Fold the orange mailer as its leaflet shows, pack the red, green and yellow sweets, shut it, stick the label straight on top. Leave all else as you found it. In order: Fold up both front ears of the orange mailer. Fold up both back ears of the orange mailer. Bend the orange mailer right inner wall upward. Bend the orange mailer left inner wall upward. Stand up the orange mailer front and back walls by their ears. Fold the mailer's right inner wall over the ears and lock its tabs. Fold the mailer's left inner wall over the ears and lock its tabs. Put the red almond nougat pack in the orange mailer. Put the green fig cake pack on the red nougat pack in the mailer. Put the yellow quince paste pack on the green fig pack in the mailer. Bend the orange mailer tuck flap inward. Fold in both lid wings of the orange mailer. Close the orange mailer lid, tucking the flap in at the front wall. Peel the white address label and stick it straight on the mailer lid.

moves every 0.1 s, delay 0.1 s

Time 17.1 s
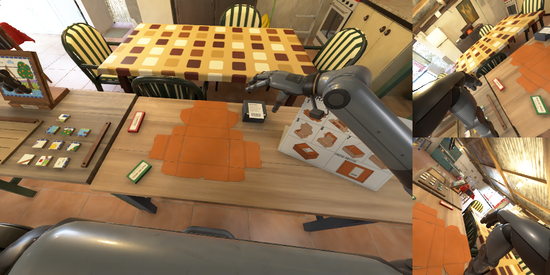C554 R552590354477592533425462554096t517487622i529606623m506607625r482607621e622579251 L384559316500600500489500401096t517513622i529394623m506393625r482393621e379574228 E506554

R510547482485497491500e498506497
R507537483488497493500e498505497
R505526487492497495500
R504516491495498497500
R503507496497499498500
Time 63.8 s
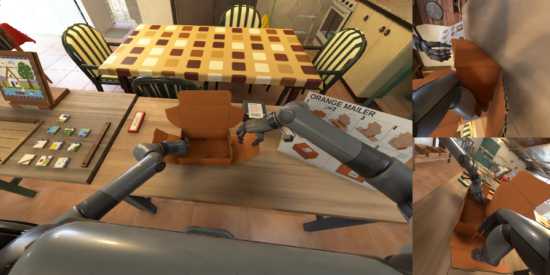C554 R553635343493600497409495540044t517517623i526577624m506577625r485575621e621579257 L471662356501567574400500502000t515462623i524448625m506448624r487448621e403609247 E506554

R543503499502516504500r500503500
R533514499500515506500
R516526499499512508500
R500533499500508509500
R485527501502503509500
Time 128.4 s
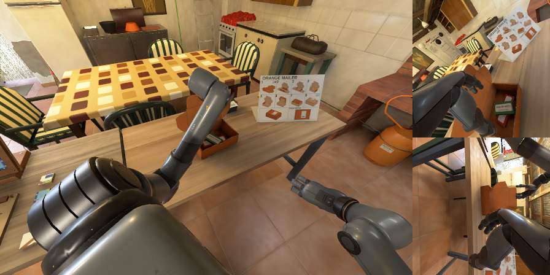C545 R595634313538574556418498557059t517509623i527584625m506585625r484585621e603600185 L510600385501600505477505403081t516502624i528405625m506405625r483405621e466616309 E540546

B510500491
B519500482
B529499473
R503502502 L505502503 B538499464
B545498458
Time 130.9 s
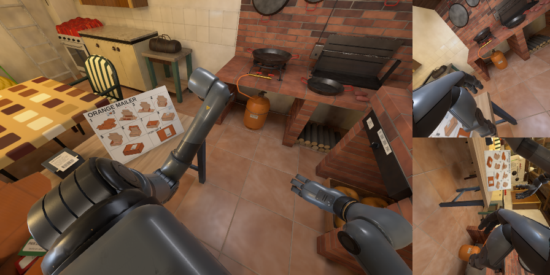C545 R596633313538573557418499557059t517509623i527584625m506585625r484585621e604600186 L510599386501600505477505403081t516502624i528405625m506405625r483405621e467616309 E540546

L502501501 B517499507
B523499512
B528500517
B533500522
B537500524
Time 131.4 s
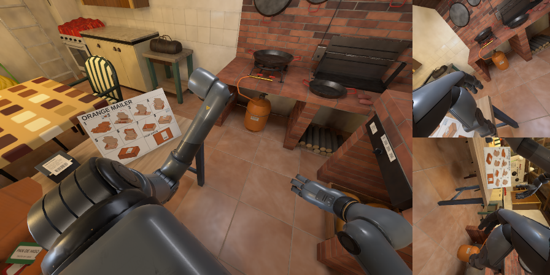C545 R595633313537573557418498557059t517509623i527584625m506585625r484585621e603600185 L510600386501600505477505403081t516502624i528405625m506405625r483405621e466616309 E540546

L499500501 B542501526
B546501529
B550502530
R500501502 B554502530
B558503531
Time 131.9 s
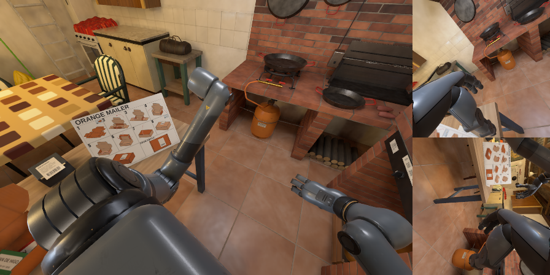C545 R595634313538573557418498557059t517509623i527584625m506585625r484585621e603600186 L510599386501600505477505403081t516502624i528405625m506405625r483405621e466616309 E540546

B561503531
B564503531
B567503531
B568503531
B570503532
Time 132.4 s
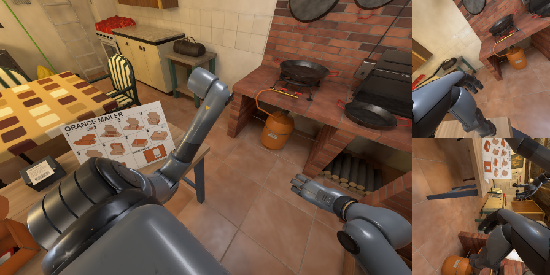C545 R595634313537574556418498557059t517509623i527584625m506585625r484585621e603600185 L510600386501600505477505403081t516502624i528405625m506405625r483405621e466616309 E540546

B572504531
B573504531
B574503530
B574503528
B573503530
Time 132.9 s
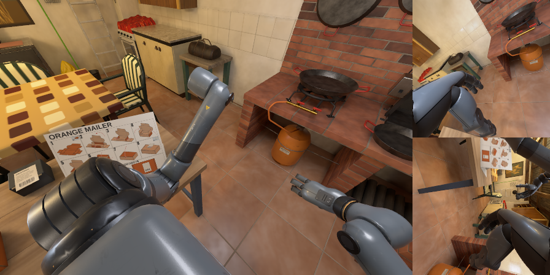C545 R595634313537574556418498557059t517509623i527584625m506585625r484585621e603600185 L510600386501600505477505403081t516502624i528405625m506405625r483405621e466616309 E540546

B573503531
B573503530
B572503529
B569503529
B567503528
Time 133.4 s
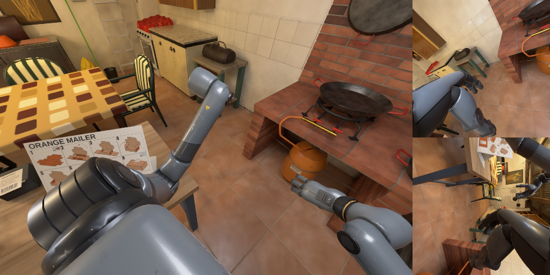C545 R595634313537574556418498557059t517509623i527584625m506585625r484585621e603600185 L510600385501600505477505403081t516502624i528405625m506405625r483405621e466616308 E540546

B565502526
B563502524
B560502524
B556502524
B552502521
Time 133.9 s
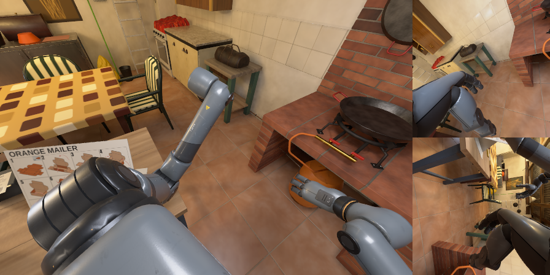C545 R595634313537574556418498557059t517509623i527584625m506585625r484585621e602600185 L510600385501600505477505403081t516502624i528405625m506405625r483405621e466616308 E540546

B548501518
R499499498 L500499498 B544501516
B539501514
L500499499 B535501513
R499499499 B530501510
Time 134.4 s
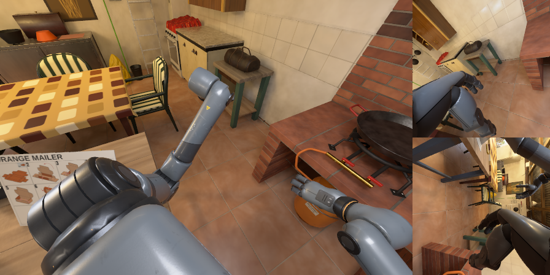C545 R595634313537574556418498557059t517509623i527584625m506585625r484585621e603600185 L510600385501600505477505403081t516502624i528405625m506405625r483405621e466616309 E540546

B525500507
B520500505
B515500504
B510500504
hold
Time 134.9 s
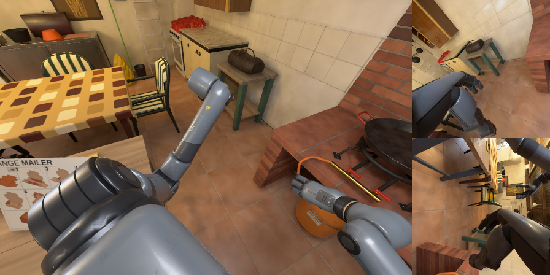C545 R595634313537574556418498557059t517509623i527584625m506585625r484585621e603600185 L510600385501600505477505403081t516502624i528405625m506405625r483405621e466616309 E540546

hold
hold
hold
hold
hold
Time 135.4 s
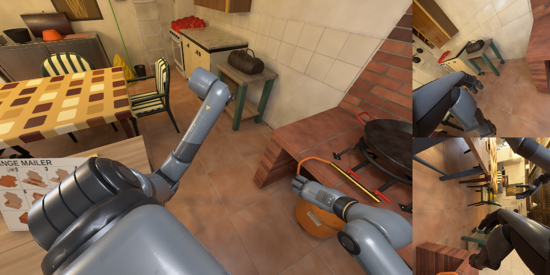C545 R595634313538573556418498557059t517509623i527584625m506585625r484585621e603600185 L510599386501600505477505403081t516502624i528405625m506405625r483405621e466616309 E540546

hold
hold
hold
hold
E501500
E514498
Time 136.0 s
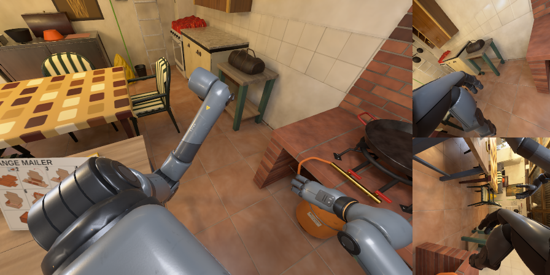C545 R595634313538574556418498557059t517509623i527584625m506585625r484585621e603600185 L510600386501600505477505403081t516502624i528405625m506405625r483405621e466616309 E540546

E541494
E574488
E599484
E606483
E593485
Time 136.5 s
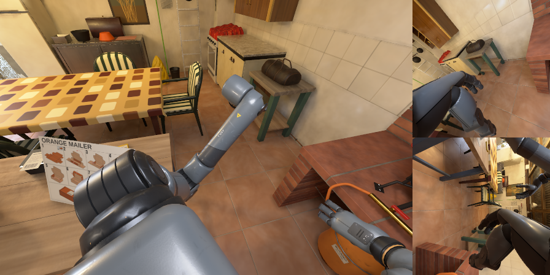C542 R616635279553574542439498580059t517509623i527584625m506585625r484585621e584601155 L558601375503600504448505415081t516502624i528405625m506405625r483405621e492617315 E559543

E563490
hold
hold
hold
hold
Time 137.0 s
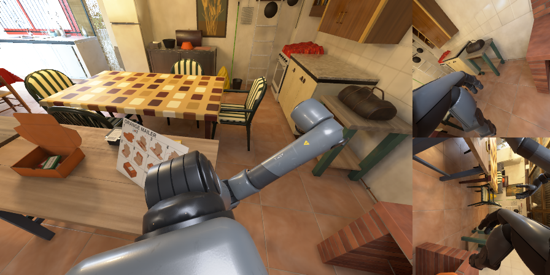C540 R626636246563574526463498593059t517509623i527584625m506585625r484585621e561602135 L595601354504600504427505432081t516502624i528405625m506405625r483405621e516618314 E574540

hold
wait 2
R500504500e500504500 L500504500e500504500
R500512500e500512500 L500512500e500512500
R500520500e500519500 L500520500e500519500
R500524500e499522500 L500524500e499522499
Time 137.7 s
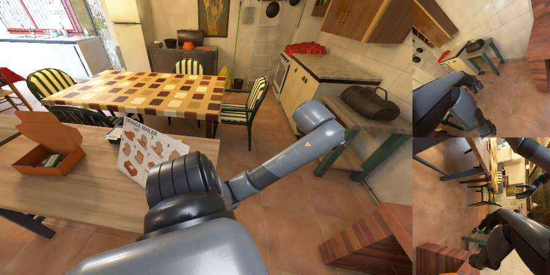C540 R626636245563574526464498593059t517509623i527584625m506585625r484585621e560602135 L596602353504600504426505432081t516502624i528405625m506405625r483405621e516618314 E575540

R500524500e499522500 L500524500e498522499
R500520500e500521500 L500520500e500521500
R500513500e501517499 L500513500e503517502
hold
hold
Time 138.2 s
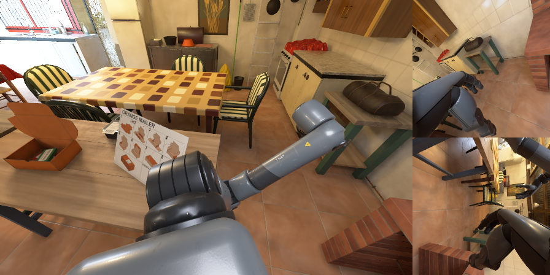C540 R626635245563574526464498593059t517509623i527584625m506585625r484585621e560602135 L596601353504600504426505432081t516502624i528405625m506405625r483405621e516618314 E575540

hold
hold
hold
L500500500
L500495505501499499500
L499485517504497497500e508496502
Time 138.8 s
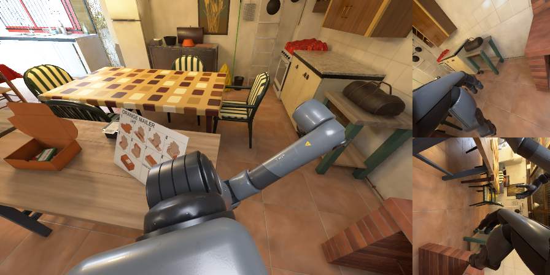C540 R626636245563574526464498593059t517509623i527584625m506585625r484585621e560602135 L596601353504600504427505432081t516502624i528405625m506405625r483405621e517618315 E575540

L497472531507494495500e516493502
L494460543510490494500e523488504
L487450554512487493500e527483506
L477443561514484493500e531479507
L466440565514481494500e534474507
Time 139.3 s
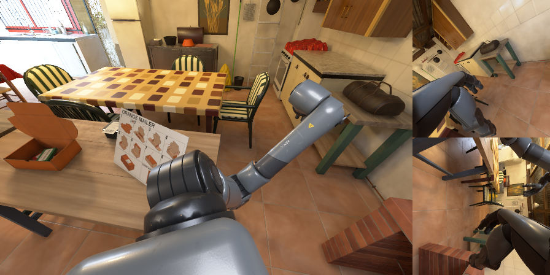C540 R626636245563574526464498593059t517509623i527584625m506585625r484585621e560602135 L592581376512597521440524423081t516502624i528405625m506405625r483405621e529610317 E575540

L454442565512479495500e537468506
L444450561509479498500e537464504
L438462554505479501500e536460502
L436475545501480503500e533457501
L440489535497483506500e530456499
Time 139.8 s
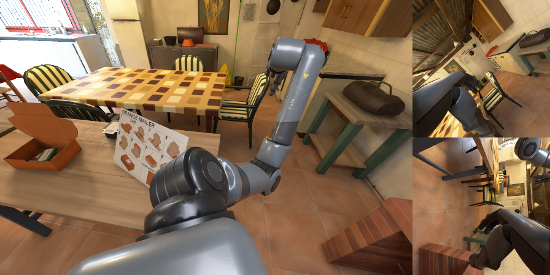C540 R626636245563573526464498593059t517509623i527584625m506585625r484585621e560602135 L564555408505592538473538412081t516502624i528405625m506405625r483405621e549589319 E575540

L448502526493487508500e526456497
L459510517490492509500e522457495
L471515510489496510500e518458494
L481517505489500511500e515460493
L491517502489503510500e511466493
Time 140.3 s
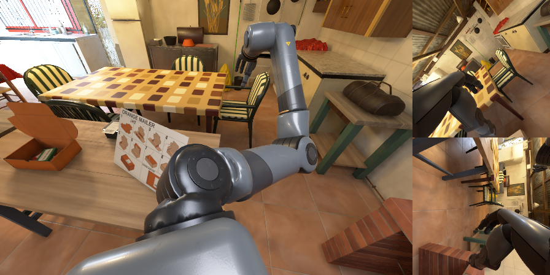C540 R626636245563573526464498593059t517509623i527584625m506585625r484585621e560602135 L541559418486597522483519403081t516502624i528405625m506405625r483405621e561566317 E575540

L497514499491504508500e507473495
L500510499493505506500e505479495
L502507499495504504500e503484497
L501503499498502502500e502492497
hold
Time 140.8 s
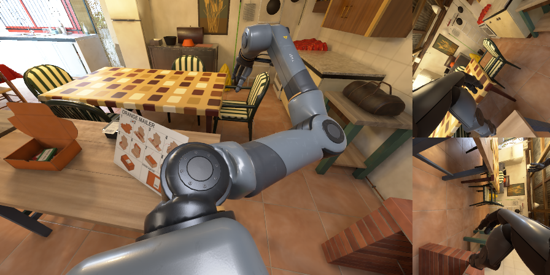C540 R626636245563574526464498593059t517509623i527584625m506585625r484585621e560602135 L540565418476597510474504403081t516502624i528405625m506405625r483405621e563556315 E575540

hold
hold
L491500502500499500500
L481501504500498500500
L467502506500497500500
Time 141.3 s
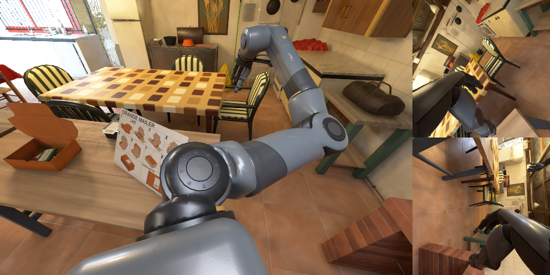C540 R626636245563574526464498593059t517509623i527584625m506585625r484585621e560602135 L536565419476597510475504403081t516502624i528405625m506405625r483405621e562556317 E575540

L456503509500496500500
L448504511500495500500
L445504511500494500500e485494524
L445504511500494501500
L445503510500494501500
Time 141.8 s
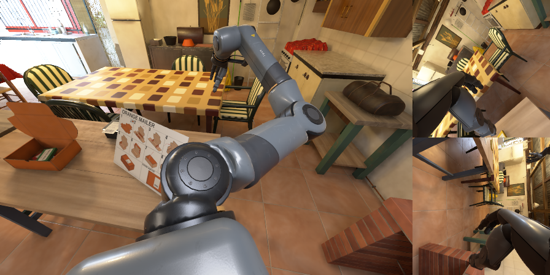C540 R626635245563574526464498593059t517509623i527584625m506585625r484585621e560602135 L509567424475597507484503401081t516502624i528405625m506405625r483405621e555553328 E575540

L445503510500494500500
L445504511500494500500
L445504511500495500500
L446504511500495500500e471492524
L446505511501495501500
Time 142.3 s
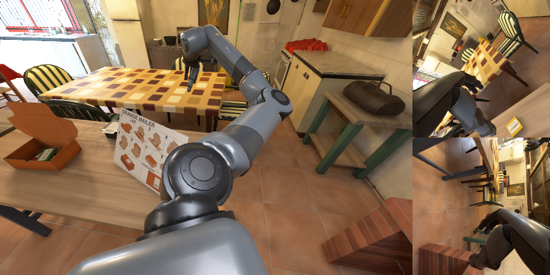C540 R626636245563574526464498593059t517509623i527584625m506585625r484585621e560602135 L479570430475597504495503400081t516502624i528405625m506405625r483405621e540551343 E575540

L447508510501495501500
L451516509500496500500
L458525508500497500500
L469536506
L480545504501499501500
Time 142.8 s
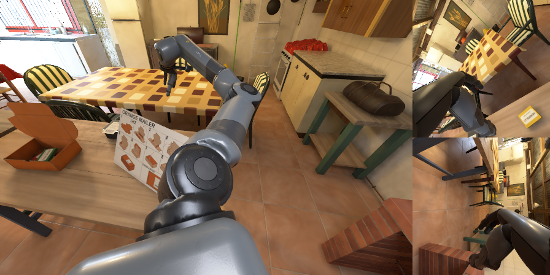C540 R626636245563573526464498593059t517509623i527584625m506585625r484585621e561602135 L455581435475597502501503400081t516502624i528405625m506405625r483405621e526553351 E575540

L491552502e499517500
L497555500e501518499
L500555499e503520497
L499555499e501521497
L499556500e497522498
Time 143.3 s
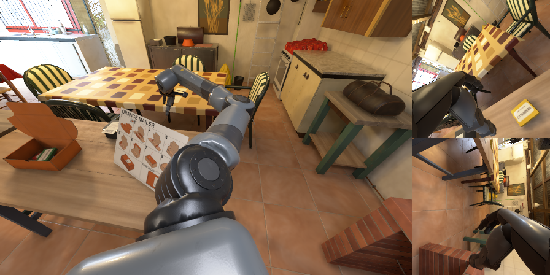C540 R626635245563574526464498593059t517509623i527584625m506585625r484585621e560602135 L452610436474597503501504400081t516502624i528405625m506405625r483405621e525563351 E575540

L499555500e495523498
L500549499e495520498
L500541499e495517498
L501527500
L500513500
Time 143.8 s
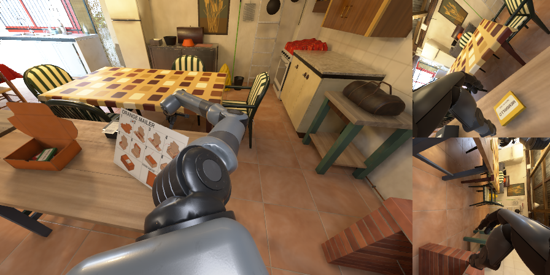C540 R626636245563574526464498593059t517509623i527584625m506585625r484585621e560602135 L452635435474596503501503400081t516502624i528405625m506405625r483405621e522573350 E575540

L500504500
L500501499
hold
hold
L501505500499499500500
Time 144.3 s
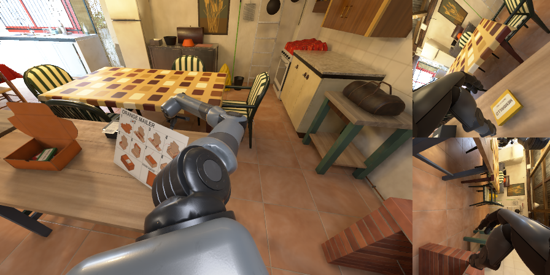C540 R626636245563574526464498593059t517509623i527584625m506585625r484585621e560602135 L452636435474597503501504400081t516502624i528405625m506405625r483405621e522574350 E575540

L502512500t501497500i500503500m500503500r500502500
L503521500500499500500t501495500i500505500m500505500r500504500
L503528500500498500500i500505500m500505500r500504500
L502530500t500495500i500505500m500505500r500504500
L500526500t500495500i500505500m500505500r500504500e493521494
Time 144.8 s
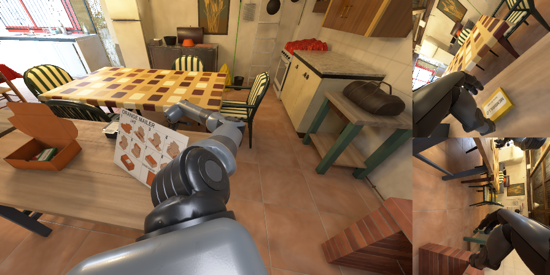C540 R626636245563574526464498593059t517509623i527584625m506585625r484585621e560602135 L453646435474597501504503400071t517497624i528410625m506409625r483408621e521578349 E575540

L500519499t500495500i500505500m500505500r500504500e495520493
L500512499t500496500i500505500m500505500r500505500e497514494
L501505500t500496500i500505500m500505500r500505500e498509496
L500501500t500496500i500505500m500505500r500505500e499507497
Lt500496500i500499500m500505500r500505500
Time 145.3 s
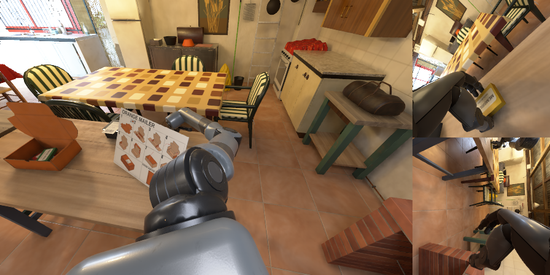C540 R626636245563574526464498593059t517509623i527584625m506585625r484585621e560602135 L453654435474597501504503400056t517490624i527418625m506418625r484416621e519587346 E575540

L500500500t500496500i500498500m500505500r500505500
L500500500t499500500i500501500m500501500r501506500
Lt500495500i500505500r500505500
Lt500489499i499508499m500502499
Lt501487499i499507499m500504499
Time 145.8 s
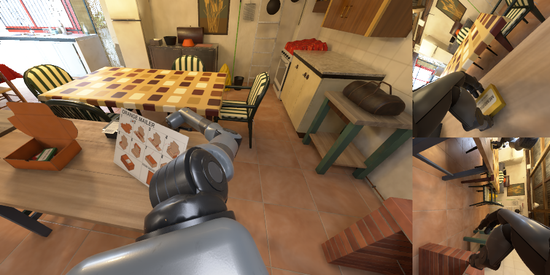C540 R626635245563574526464498593059t517509623i527584625m506585625r484585621e560602135 L453654435474597501504503400051t517488624i527420624m506420624r485424621e519587345 E575540

hold
Lt501487499i499508500m500506500r500503500
L500499500m500506499
R500495500e499495500 L500495500i499509499e500495499
R500486500e499486500 L500487500e500487499
R500479500e500479500 L499479500e500480500
R499476499e501477499 L500475499e501478500
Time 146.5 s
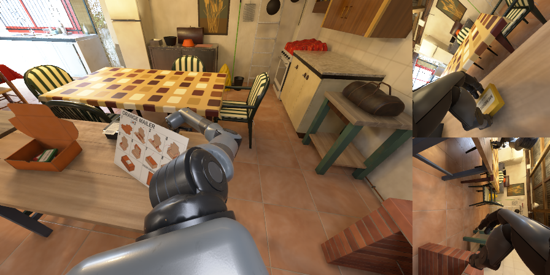C540 R626635245563573526464498593059t517509623i527584625m506585625r484585621e560600135 L453654435474596501504503400048t516487624i527420625m506423624r485427621e518586345 E575540

R499476499e501478499 L500475499e502478500
R500480500e500481500 L500480500e501480500
R501488500e499485501 L500487500t502487498m500502500e499484500
L500495500
hold
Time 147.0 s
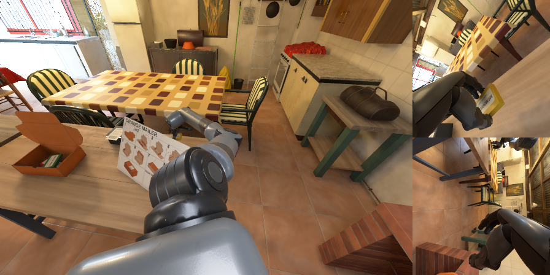C540 R626635245563574526464498593059t517509623i527584625m506585625r484585621e560602135 L453654435474597501504503400048t517486624i527420625m506423624r485427621e518587345 E575540

hold
hold
hold
R500499495501502502500 L500491500
R502498489502505504500 L500480500
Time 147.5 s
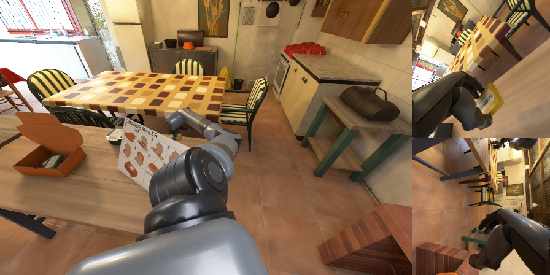C540 R626635245563574526464498593059t517509623i527584625m506585625r484585621e560601134 L454654435474597501504502400048t517486623i527420625m506423624r485427621e519587345 E575540

R504497481503509506500 L501466499
R506496474504512508500 L503455498
R506496469504513510500 L508449497e517477502
R507495468504514511500 L515449496500501500500e520476500
R507495468504515511500 L526454495500503500500e525479495
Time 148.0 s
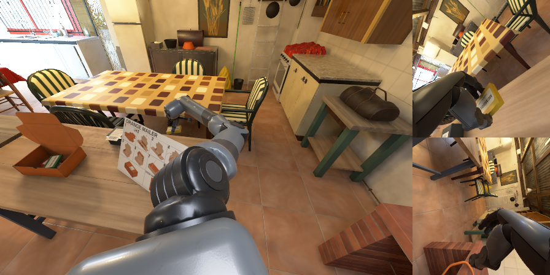C540 R628634232555581519484488598059t517509623i527584625m506585625r484585621e553599128 L456632434474597502504503400048t517486623i527420625m506423624r485427621e527578346 E575540

R507496469505515511500 L535461493500504500500e529483490
R508496468505515511500 L542467492500505500500e531484486
R508496468504515511500 L547470491500505500500
R507496467504515511500 L548472490500505500500
R507496468505514511500 L548474490500505499500
